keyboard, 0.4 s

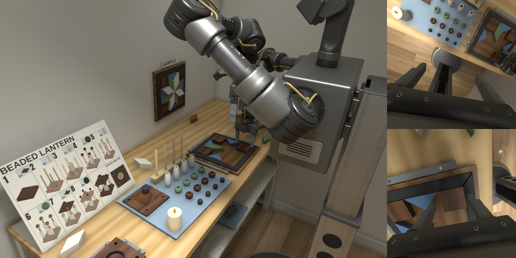R 281 731 1239, 0 100 0, 84 0 -54, 73. L 172 427 935, 0 100 0, 38 0 92, 110. Base. Camera 779, 1 47 88, 100 -3 0

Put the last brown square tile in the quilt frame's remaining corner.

R> d6 r12 w86 q2
